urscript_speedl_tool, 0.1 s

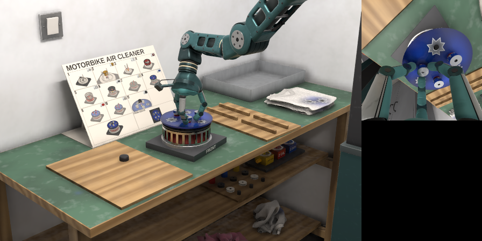R 23 620 1659, 4 99 12, 35 -12 93, 31, tips 0 -23 152, 20 12 152, -21 12 152. Base. Camera 1541, 0 36 93, 100 0 0

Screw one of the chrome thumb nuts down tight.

speedl(in_tool([-0.011, -0.001, -0.002, 0.01, 0.31, -2.06]), a=5)
rq_move(199)
set_thumb([0.000, -0.011, -0.002])
set_index([0.000, 0.000, 0.000])
set_middle([0.000, 0.000, 0.000])
set_base([0.000, 0.000, 0.00])
